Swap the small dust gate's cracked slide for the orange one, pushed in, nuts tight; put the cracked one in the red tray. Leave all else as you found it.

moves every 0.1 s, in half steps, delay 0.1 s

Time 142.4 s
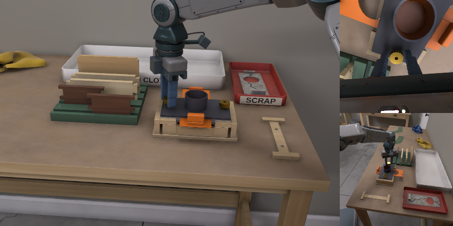C528 R503608467500600500549500413034e573528417

R500500500500382500500
R502500499502382499500
R499500498502388499500e517526520
R500500500500430500500
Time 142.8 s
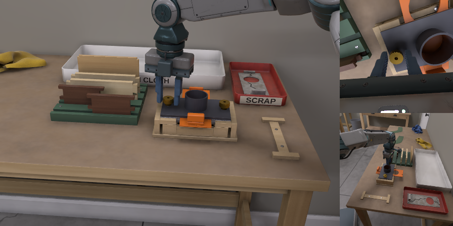C528 R504608467500600500599500483034e577532421

R501502502500484500481
R500500500500546500500
R500500497498594501500
R499500498498616501500
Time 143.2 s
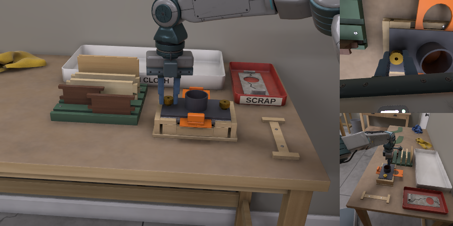C528 R504608467500600500600500499024e578534422

R500500500500620500500
R500500500500620500500e483478483
R500500500498620501500
R500500500498620501500
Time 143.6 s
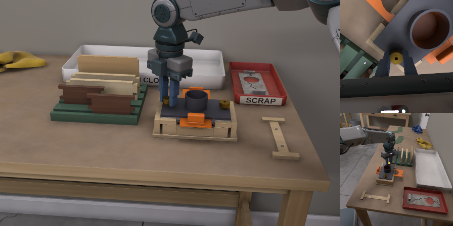C528 R504608467500600500563500422023e574528418

R500500500500620500500
R498500501500620500500
R498500501501618502500e480486483
R498500501501618502500
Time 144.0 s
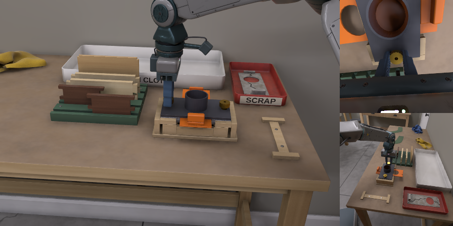C528 R504608467500600500478500402023e569524414

R498500501500620503500
R498500501501620502500
R498500501501620502500
R498500501501620502500
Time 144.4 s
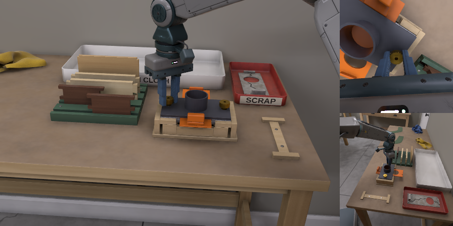C528 R503608467501600500410500456023e564521409

R498500501501618502500e481492484
R498500501501618502500
R498500501501620502500
R498500501501620502500
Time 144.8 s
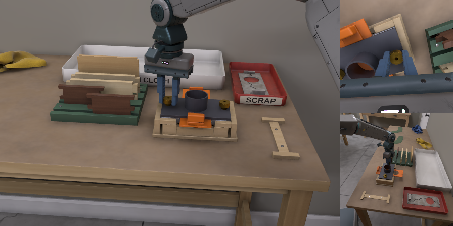C528 R503608466501600499409501542023e558519406

R498500501502620503500
R498500501504620502500
R498500501503620500500
R498500501501618502500e481498484
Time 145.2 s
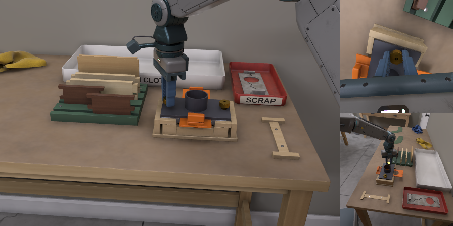C528 R503608466500600499477501597023e553518401

R498500501501610502500
R501500502503570500500
hold
hold
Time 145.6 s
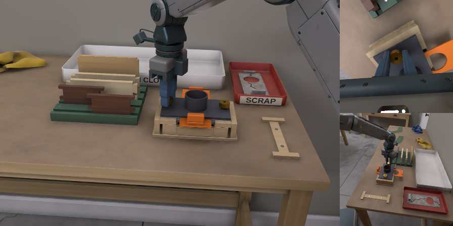C528 R503608466500600499549501587023e548518399

R500498500500500500500
hold
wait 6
R500498500502450499511
R501498502502400499500
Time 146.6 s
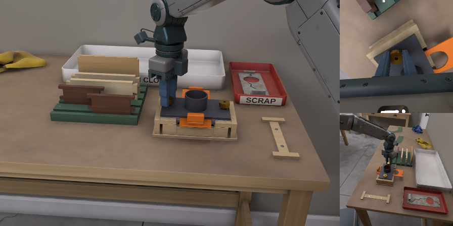C528 R503608466500600499546500589026e548518398

R503498500500382500500
R502500499499382498500
R500500500499380498500e529504523
R500502500499380498500
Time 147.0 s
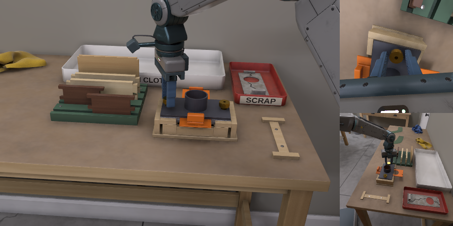C528 R503608466501600500461500592034e553518401

R501500502500382500500
R499500498500380500500
R502500499499380498500
R503500500499380498500
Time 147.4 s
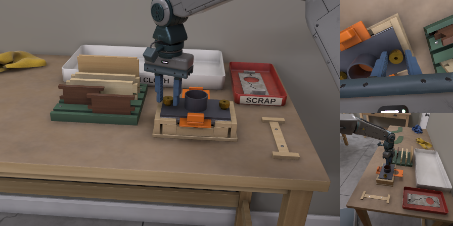C528 R503608466500600500404500527034e559519406

R500500500500382500500e528512521
R500500500500382500500
R500500500500380500500
R500500500502380499500
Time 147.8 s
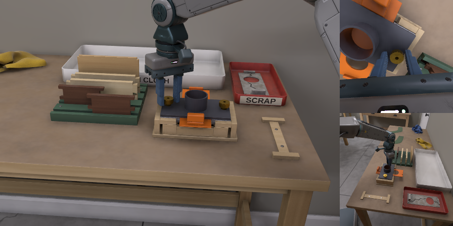C528 R503608467500600500419500442034e564521410

R500500500502380499500
R500500500499380498500e525520524
R502500499499382498500
R500500500500382500500
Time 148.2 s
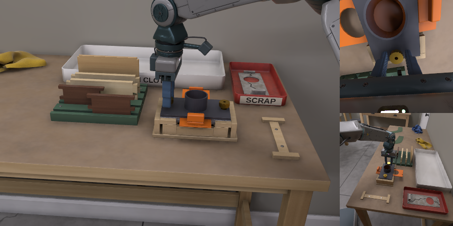C528 R504608467500600500506500400034e571525415

R499500498502380499500
R500500500502380499500e524524522
R502500499500382500500
R500500500500382500500
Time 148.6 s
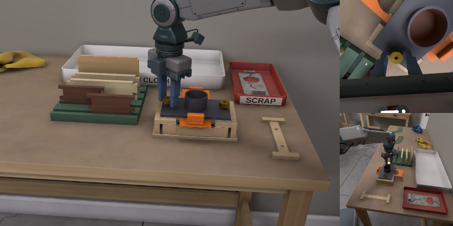C528 R504608467500600500575500434034e574529419

R500500500502380499500
R500500500502388499500
R503500500500430500500e512520513
R500500500500484500481
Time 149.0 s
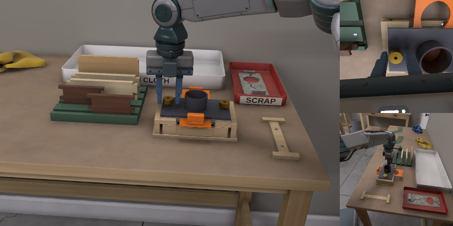C528 R504608467500600500599500510034e578533422

R500500500500546500500
R500500500498596501500
R500500500498616501500
R500500500500620500500e483478483
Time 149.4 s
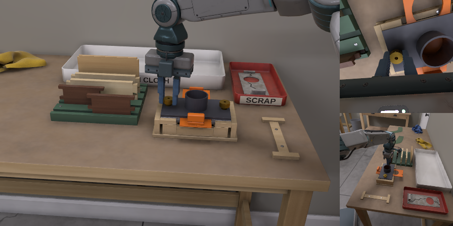C528 R504608467500600500595500468023e577532421

R500500500500620500500
R500500500500620500500
R500500500501620502500
R500500500501620502500
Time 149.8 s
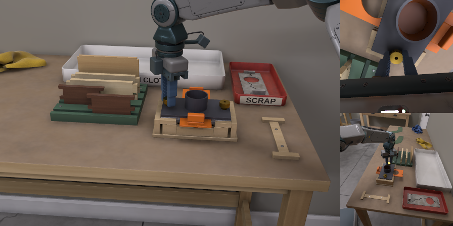C528 R504608467500600500534500406023e573527417

R500500500501618502500
R500500500501618502500e483486483
R500500500501620502500
R500500500501620502500
